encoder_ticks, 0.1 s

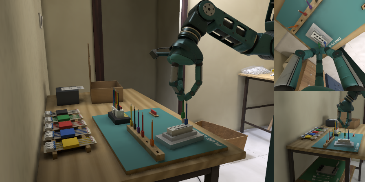R joints 14 1 117 20 -82 153, 427 -48 154, 0 1 -100, -96 -29 -1, 0, tips 0 -9 152, 7 4 152, -7 4 152. Torso joints 800. Base. Camera 779 470 302, -36 -91 -21, -93 37 -1
2210,2056,3379,2277,1111,3787,0,0,-9,152,7,4,152,-7,4,152,800,0,0,2048

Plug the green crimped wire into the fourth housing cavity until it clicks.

2225,2044,3384,2264,1120,3793,1,0,-4,150,1,1,149,0,0,148,800,0,0,2048
